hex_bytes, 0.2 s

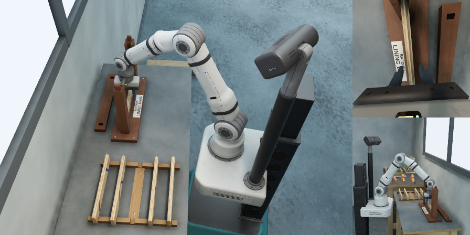R -211 1163 1108, 0 100 -1, -100 0 5, 41. Base. Camera 1242, 1 76 65, 100 -1 0

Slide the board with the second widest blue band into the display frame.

8057C064C7E07FF7FF9FA800800800
